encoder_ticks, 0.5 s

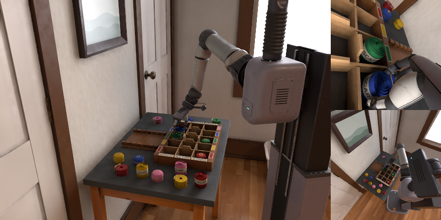R joints 148 60 -50 105 -107 35 17, 281 -435 53, 1 0 -100, 93 36 1, 32, tips 12 9 104, 12 69 106, 5 38 53, -9 36 47. Torso joints 765. Base. Camera 524 887 679, -12 -93 -36, -99 13 -2
3730,2727,1481,3246,834,2449,2246,32,12,9,104,12,69,106,5,38,53,-9,36,47,765,0,0,2048

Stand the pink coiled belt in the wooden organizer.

3753,2614,1424,3268,836,2515,2342,38,12,5,104,12,72,106,5,37,61,-9,34,54,765,0,0,2048
